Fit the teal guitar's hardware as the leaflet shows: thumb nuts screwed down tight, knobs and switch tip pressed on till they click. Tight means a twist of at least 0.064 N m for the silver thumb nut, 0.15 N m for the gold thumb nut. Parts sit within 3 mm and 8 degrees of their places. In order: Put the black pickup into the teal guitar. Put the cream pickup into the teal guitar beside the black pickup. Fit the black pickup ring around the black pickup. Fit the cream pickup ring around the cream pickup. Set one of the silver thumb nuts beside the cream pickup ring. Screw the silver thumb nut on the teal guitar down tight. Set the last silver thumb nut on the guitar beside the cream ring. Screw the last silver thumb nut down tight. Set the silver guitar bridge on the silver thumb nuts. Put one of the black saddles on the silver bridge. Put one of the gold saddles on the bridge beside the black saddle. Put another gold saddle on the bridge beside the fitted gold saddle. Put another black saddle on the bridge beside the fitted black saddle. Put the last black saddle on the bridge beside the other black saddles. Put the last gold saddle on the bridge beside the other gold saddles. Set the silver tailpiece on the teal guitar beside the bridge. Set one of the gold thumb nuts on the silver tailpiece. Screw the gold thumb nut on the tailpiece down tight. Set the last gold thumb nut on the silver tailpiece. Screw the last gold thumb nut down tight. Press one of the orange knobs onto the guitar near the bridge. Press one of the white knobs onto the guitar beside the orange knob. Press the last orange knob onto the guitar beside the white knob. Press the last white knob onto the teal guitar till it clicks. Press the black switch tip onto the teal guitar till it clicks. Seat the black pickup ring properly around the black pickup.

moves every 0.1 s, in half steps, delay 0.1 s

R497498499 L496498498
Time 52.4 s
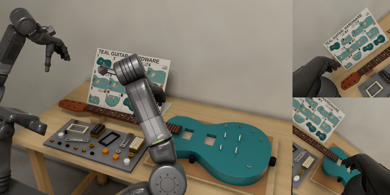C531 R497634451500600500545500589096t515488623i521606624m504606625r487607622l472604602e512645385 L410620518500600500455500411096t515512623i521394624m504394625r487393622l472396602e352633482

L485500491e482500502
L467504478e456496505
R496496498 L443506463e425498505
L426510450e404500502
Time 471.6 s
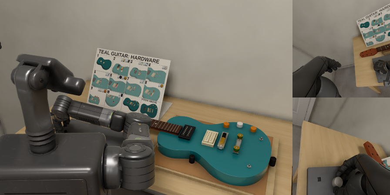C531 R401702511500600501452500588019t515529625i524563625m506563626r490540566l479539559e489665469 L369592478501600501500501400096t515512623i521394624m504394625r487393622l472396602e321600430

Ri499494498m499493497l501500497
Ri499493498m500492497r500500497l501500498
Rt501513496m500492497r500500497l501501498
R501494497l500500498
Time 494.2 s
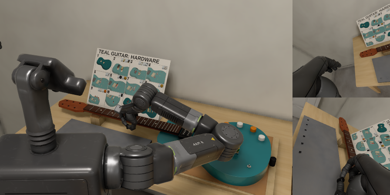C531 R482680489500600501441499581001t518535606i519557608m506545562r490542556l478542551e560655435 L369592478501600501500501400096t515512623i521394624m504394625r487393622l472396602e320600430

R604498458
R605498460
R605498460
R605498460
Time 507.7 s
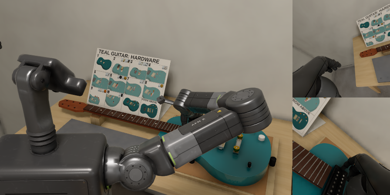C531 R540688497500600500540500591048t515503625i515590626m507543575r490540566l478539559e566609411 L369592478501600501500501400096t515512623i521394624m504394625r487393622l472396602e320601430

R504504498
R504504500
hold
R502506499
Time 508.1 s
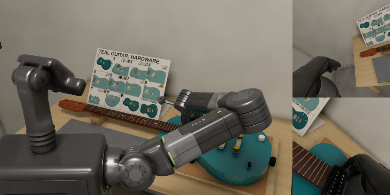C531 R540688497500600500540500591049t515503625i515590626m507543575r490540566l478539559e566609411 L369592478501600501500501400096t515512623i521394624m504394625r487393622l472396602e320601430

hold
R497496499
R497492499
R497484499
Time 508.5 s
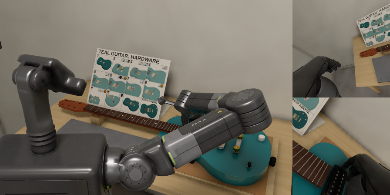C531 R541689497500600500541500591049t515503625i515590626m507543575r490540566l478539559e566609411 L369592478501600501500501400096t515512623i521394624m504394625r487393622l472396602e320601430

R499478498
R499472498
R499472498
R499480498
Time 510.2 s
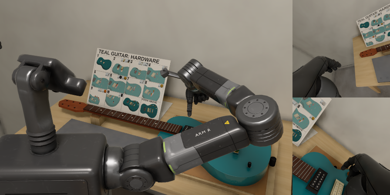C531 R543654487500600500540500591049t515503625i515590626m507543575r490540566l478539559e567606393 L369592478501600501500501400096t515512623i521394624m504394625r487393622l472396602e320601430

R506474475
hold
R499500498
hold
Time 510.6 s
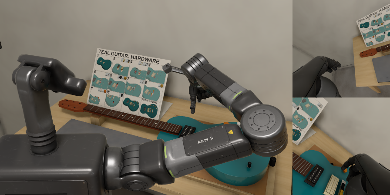C531 R544648482500600500540500591049t515503625i515590626m507543575r490540566l478539559e568608388 L369592478501600501500501400096t515512623i521394624m504394625r487393622l472396602e320601430

hold
hold
hold
hold
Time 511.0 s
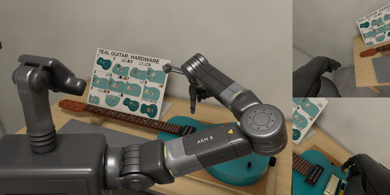C531 R544648482500600500540500591049t515503625i515590626m507543575r490540566l478539559e568607388 L369592478501600501500501400096t515512623i521394624m504394625r487393622l472396602e320601430

hold
hold
hold
hold
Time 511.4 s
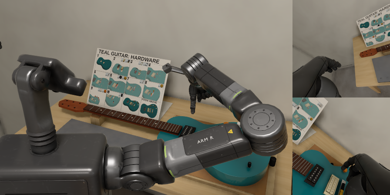C531 R544648482500600500540500591049t515503625i515590626m507543575r490540566l478539559e568607388 L369592478501600501500501400096t515512623i521394624m504394625r487393622l472396602e320601430

done
